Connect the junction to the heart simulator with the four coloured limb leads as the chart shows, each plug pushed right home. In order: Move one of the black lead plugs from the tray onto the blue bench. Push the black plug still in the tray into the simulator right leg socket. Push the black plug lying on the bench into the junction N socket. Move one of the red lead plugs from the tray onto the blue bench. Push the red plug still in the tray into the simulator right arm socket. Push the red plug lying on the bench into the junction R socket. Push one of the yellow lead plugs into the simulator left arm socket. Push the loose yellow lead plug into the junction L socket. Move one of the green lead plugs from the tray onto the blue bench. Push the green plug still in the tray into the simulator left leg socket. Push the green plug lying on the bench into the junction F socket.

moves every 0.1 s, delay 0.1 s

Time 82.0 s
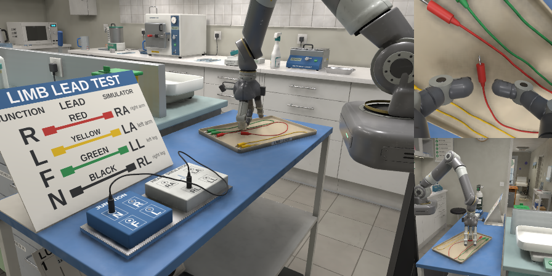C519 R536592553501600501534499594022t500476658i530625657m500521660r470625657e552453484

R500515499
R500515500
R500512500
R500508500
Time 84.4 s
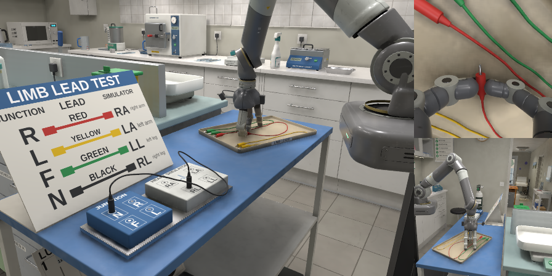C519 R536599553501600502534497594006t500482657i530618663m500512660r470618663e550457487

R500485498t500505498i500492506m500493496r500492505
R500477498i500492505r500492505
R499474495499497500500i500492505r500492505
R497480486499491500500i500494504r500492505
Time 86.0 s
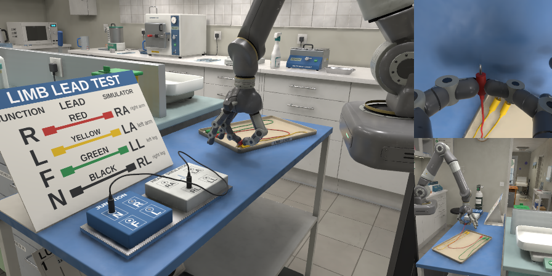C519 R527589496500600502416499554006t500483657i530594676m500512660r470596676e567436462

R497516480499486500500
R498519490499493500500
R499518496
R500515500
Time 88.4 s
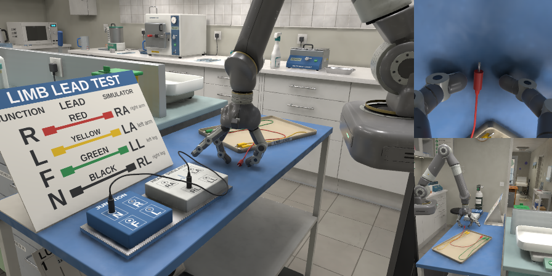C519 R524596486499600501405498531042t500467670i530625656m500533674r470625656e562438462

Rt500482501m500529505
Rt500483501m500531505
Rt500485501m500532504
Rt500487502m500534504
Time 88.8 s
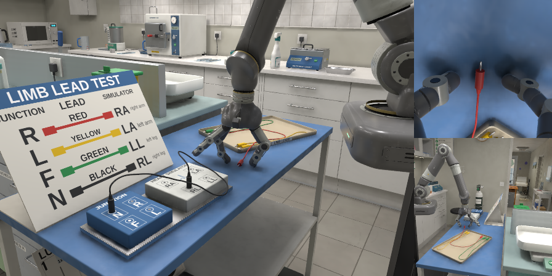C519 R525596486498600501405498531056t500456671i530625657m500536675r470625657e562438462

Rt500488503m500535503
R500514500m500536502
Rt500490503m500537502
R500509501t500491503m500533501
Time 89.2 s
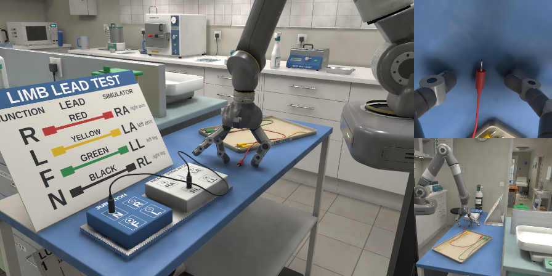C519 R525596486498600501405498531066t500452672i530625657m500542676r470625657e563438462

R501501501t500491504
R500491509500498498500t500495503m500521500
R499480520500494499500t500506501i500499501m500489501r500499501
R497477536500490500500t500513499i500496504m500475501r500494505e511494508
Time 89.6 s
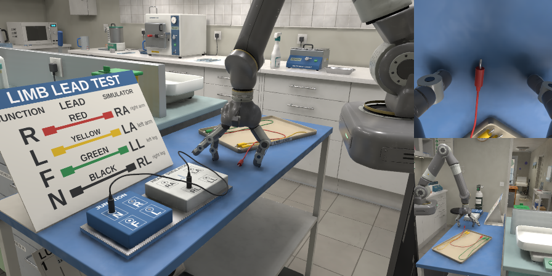C519 R525594487500600501404499530106t500445675i530625657m500574678r470625657e564437462

R495482550500486499500t500503500i500497503m500492500r500499500e504501518
R493486558499483498500t500501499i500501499m500502499r500502499e500506525
R493486560499482498500t500499500m500498500e500508527
R494483560500481499500m500489500e500508526
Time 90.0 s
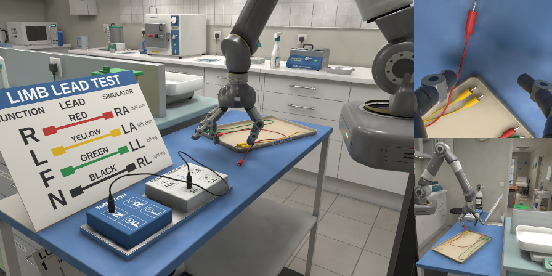C519 R523586507501600500400501509086t500452675i530622660m500561678r470623658e568437469

R494481558500480499500m500488500
R493480556501481499500m500496500
R494479554501483499500t500504500i500499501m500497500r500498502
R495485545500486499500t500501500i500500499m500495499r500500501
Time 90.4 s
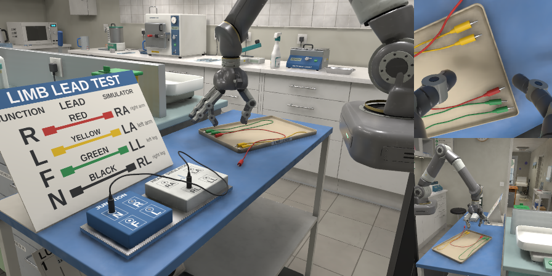C519 R520577533502600500402502479076t500452675i530625657m500551678r470625657e568441480

R497495535500489499500
R498505523501493500500t500501500i500500499m500498500
R498512511501497500500t500499500i500501499m500498499
R499511503501499500500i500500501m500499499r500501499
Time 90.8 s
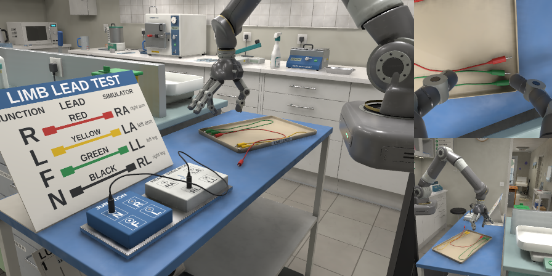C519 R518574549503600500407503462070t500453675i530624657m500547677r470624658e567445488

hold
Ri500500501r500502498
hold
hold
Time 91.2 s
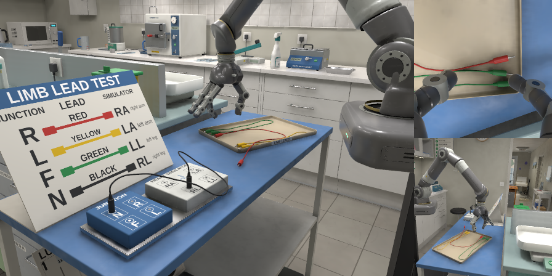C519 R518577550504600501408504462069t500453675i530625657m500545677r470623659e565447490

R499505500500498500500i500502498
R498510499500495500500i500502498
R497517498500492500500
R496523497500490500500
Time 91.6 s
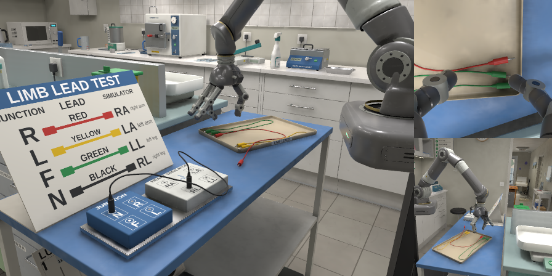C519 R517579550503600501409504458070t500453675i530623659m500546677r470623659e565448490

R497524498500491500500i500503497
R498519499500494500500
R499515499500496501500
R500513499
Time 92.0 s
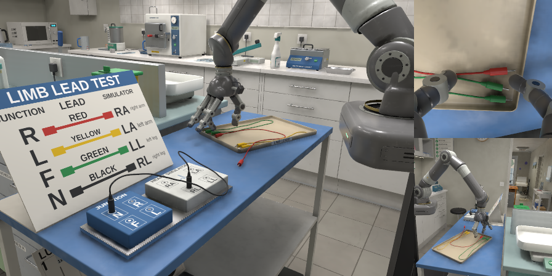C519 R516588549504600501415504448070t500453675i530623659m500546677r470623659e562452494

R504509502
R508503505
R512500508
R515500509
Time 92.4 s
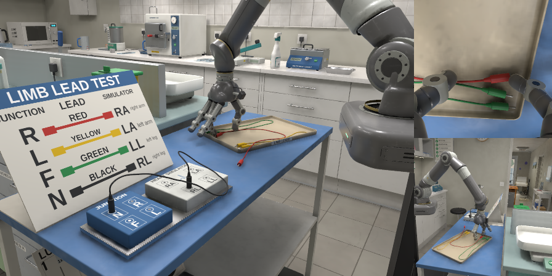C519 R518592550503600501416503446070t500453675i530622659m500546676r470623659e562453496

R516500510
R517500511
R515500510
R512500508
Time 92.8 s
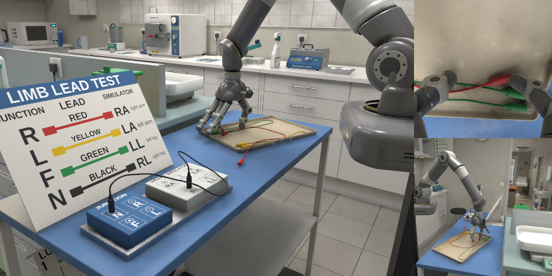C519 R525592554503600501416503446070t500453675i530622659m500546676r470623659e565453499

R507497505
R502493501
R499491499
R498491498
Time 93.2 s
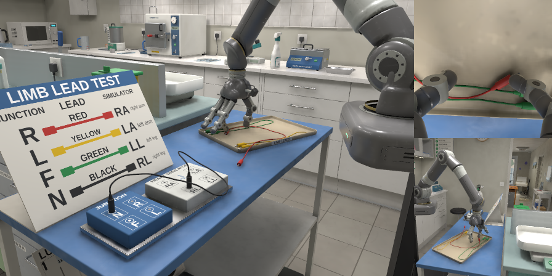C519 R528591557502600501416503446070t500453675i530622659m500546676r470623659e568452499

R499493499
hold
hold
R500496500
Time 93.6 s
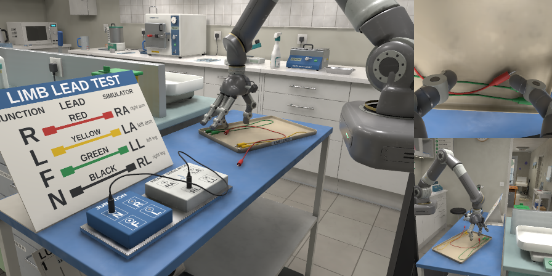C519 R528588556503600502416503446070t500453675i530622659m500546676r470623659e568450498

R499492499500501499500
R499492498500507499500
R499494498500513499500
R499496498501520498500
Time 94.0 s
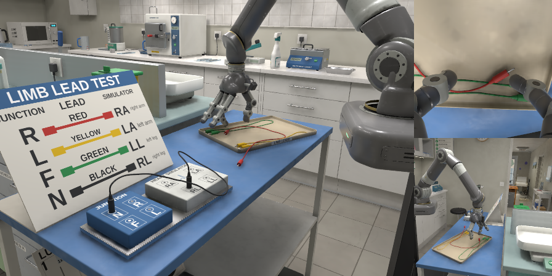C519 R527585556504600501414504450070t500453675i530622659m500546676r470623659e568449496

R498497497501527498500
R498498497500533497500
R498498497500535497500
R498499497500531497500
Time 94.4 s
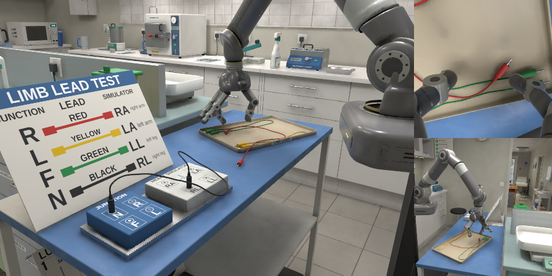C519 R527584555507600500401507487070t500453675i530622659m500546676r470623659e564450493

R499499497500526498500
R500500498500518499500
R500500499500511499500
R499500499500505499500
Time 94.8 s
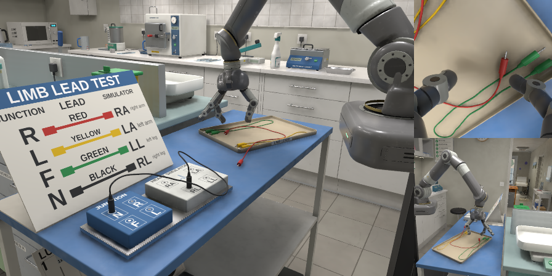C519 R526583554509600497404510527070t500453675i530622659m500546676r470623659e559451491

hold
hold
R501500501
hold
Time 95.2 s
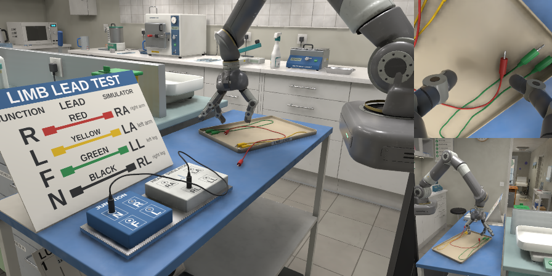C519 R526583553510599496406511532070t500453675i530622659m500546676r470623659e559452491

hold
R500506500
R500512500
R500515499
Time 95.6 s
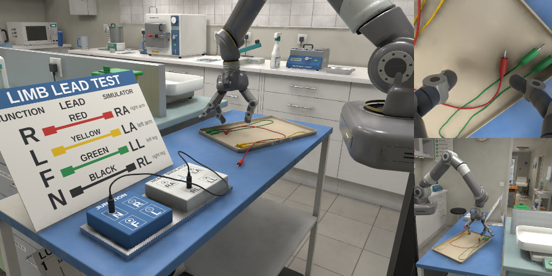C519 R526584554510599497406511531070t500453675i530622659m500546676r470623659e558452491

R501514499
R501512500
R501510500
R505506498
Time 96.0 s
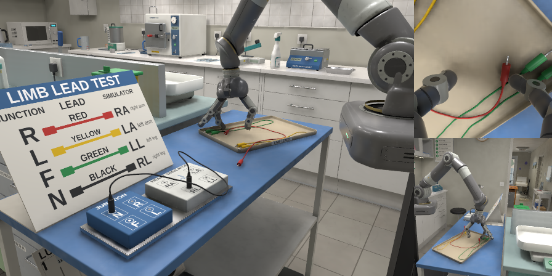C519 R526591553510599496406511531070t500453675i530622659m500546676r470623659e557455493

R511502496
R513500495
R512499496
R507496497
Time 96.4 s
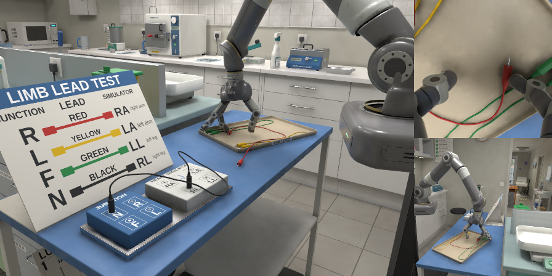C519 R530592552510599497406511531070t500453675i530622659m500546676r470623659e558454493

R501492499
R498490500
R498491501
hold
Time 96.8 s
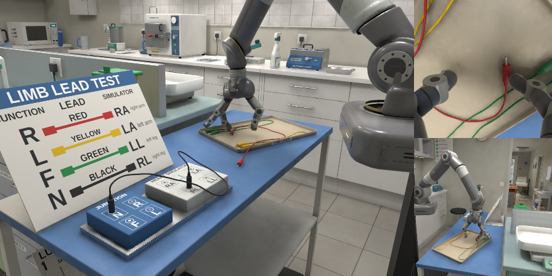C519 R532589552510599497406510531070t500453675i530622659m500546676r470623659e560452492

R500498500
hold
hold
hold
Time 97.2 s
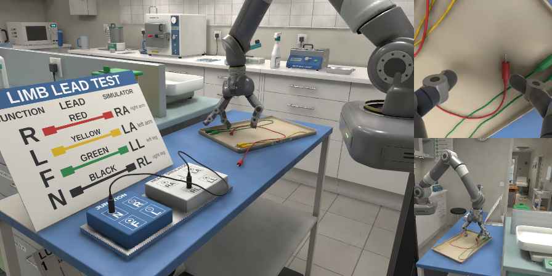C519 R531588552510599497406511531070t500453675i530622659m500546676r470623659e560451491

hold
R499501501500501501500t500505492i500502498m500491488r500502498
R498501501500502501500t500510486m500487483
R497501501501502501500t500511484m500489486
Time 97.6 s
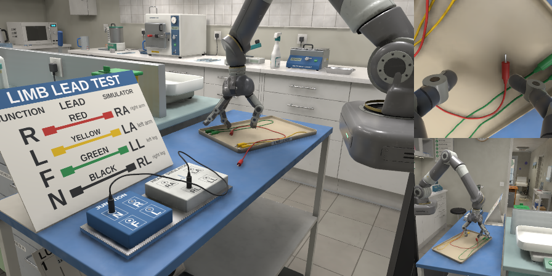C519 R531588552510599496406510532066t500454673i530622659m500543674r470623659e560452492

R497501501501502501500t500509489m500490494
R497502501501502501500m500490499
R496502502501503502500t500503498m500495500
R495502502500503502500t500502501m500495500
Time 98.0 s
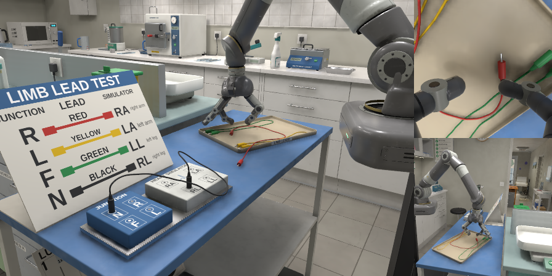C519 R530589552508600497407509535037t500467657i530621660m500528660r470622660e560452492

R495502502501503502500t500505502m500496500
R495503502501504502500t500507501
R494502502501504503500
R494502503501503503500t500504500
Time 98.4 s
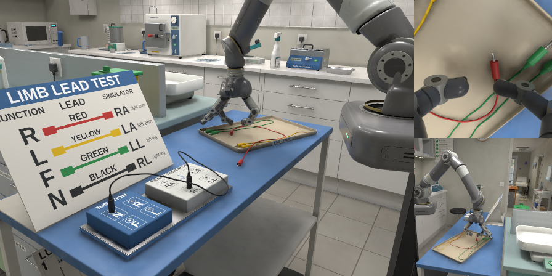C519 R528590553505600498409505540027t500472658i530621660m500522660r470622660e559453492

R495502503501503502500t500499500m500499499
R496502502501503502500t500500499i500502498m500496498r500501499
R496502501501503502500t500499500i500503497m500499500r500503497
R496501501501503502500t500502499i500502498m500497499r500502498
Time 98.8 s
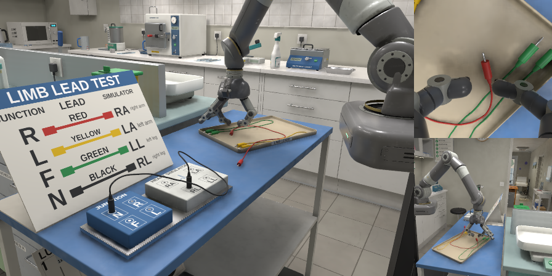C519 R525591554502600499410502545023t500474658i530621660m500521659r470622660e559453493

R496501502501502501500t500502500i500505496m500502501r500505496
R497501501500502501500
R498501501i500504496r500503497
hold
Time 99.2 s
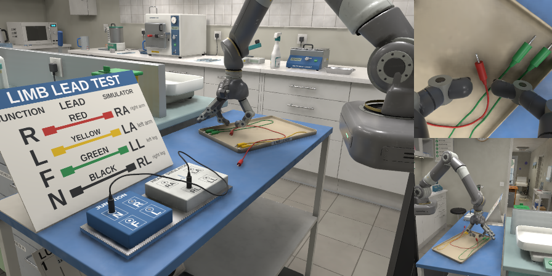C519 R523591555500600500412500548022t500475657i530623658m500520660r470624658e559453493

hold
hold
R500506499
R499512499
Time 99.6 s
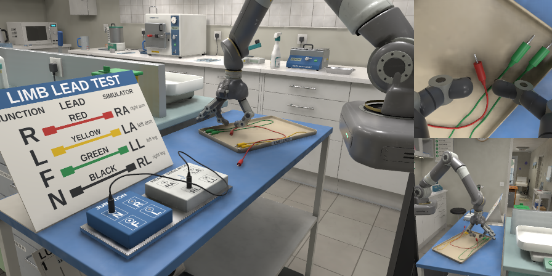C519 R523592555499600500412499548022t500476658i530625657m500521660r470625657e559454494

R499515500
R500515501501500500500
R501512500
R501508499
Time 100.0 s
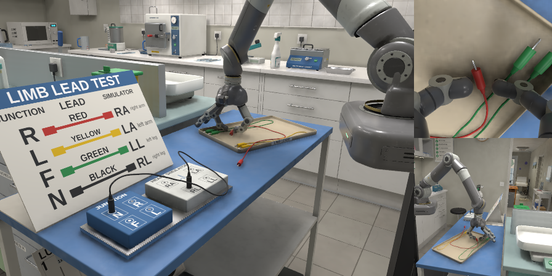C519 R523598555499600500412499548022t500476658i530625657m500521660r470625657e557457496

hold
hold
hold
Rt500505501m500496501
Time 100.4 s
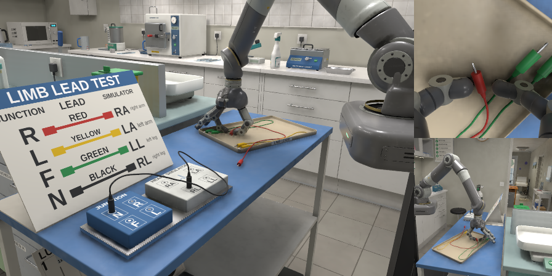C519 R523599555499600501412499548022t500476657i530625657m500521659r470625657e556457496

hold
hold
Rt500503500m500495500
Rt500503500m500495500
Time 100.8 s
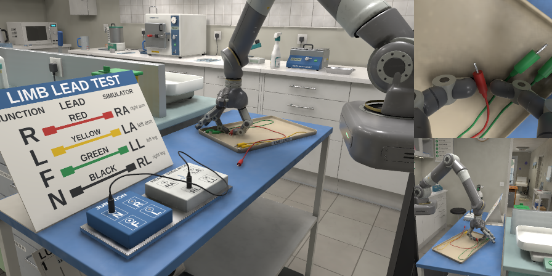C519 R523599555499600501412499548015t500480658i530625657m500518660r470625657e557457496

Rm500495500
Rt500503500m500495500
Rt500499500m500499500
R500503500t500501499i500497503m500496498r500497502
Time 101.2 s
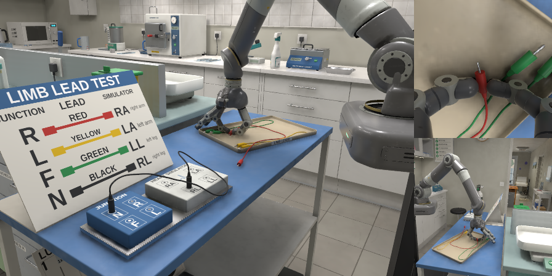C519 R523599555499600501412499548009t500482658i530625657m500514660r470625657e556457496

Rt500504498i500493506m500493496r500493506
Ri500493506m500492496r500493506
Ri500492506m500493497r500492506
Ri500492506r500492506
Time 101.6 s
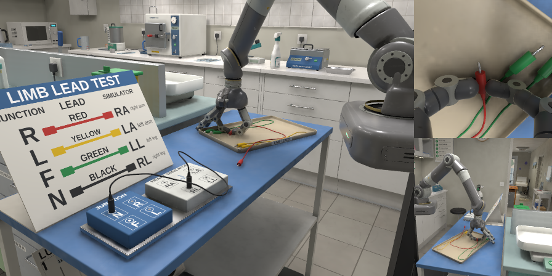C519 R523599555499600501412499548007t500483657i530620661m500513659r470619661e556458496

Ri500492506r500492506
Ri500492506r500492505
R501502499i500492506r500492505
Rr500492505
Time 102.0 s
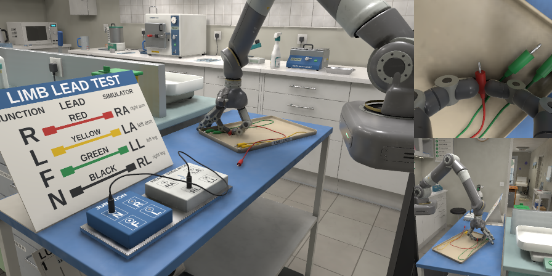C519 R523599555499600501413498548006t500483657i530617664m500512659r470612667e557457496

Rt500504498i500492505r500492505
R502502499499500499500
Ri500492505r500492505
Ri500492505r500492505
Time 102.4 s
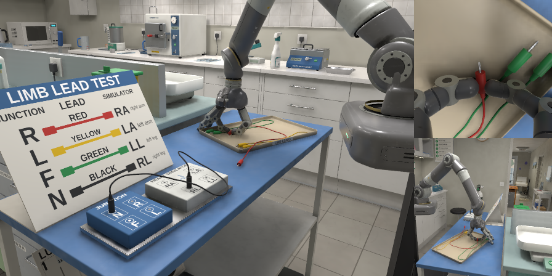C519 R523599555498600502413497549006t500483657i530612667m500512659r470609669e557457496

hold
R501501498i500492505r500492505
R502494498
R501485498i500492505m500493497r500492505
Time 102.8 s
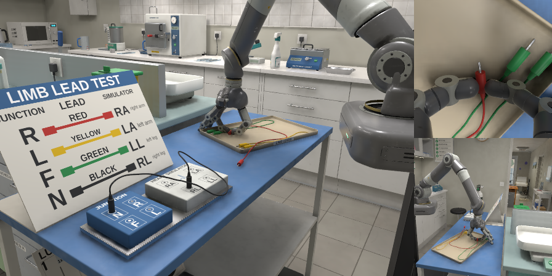C519 R523599555497600502413497548006t500483657i530609669m500512659r470607670e557457496

R499476497499501499500i500492505
R496473492500504500500i500493504
R491478480501509501500
R484486467501514502500
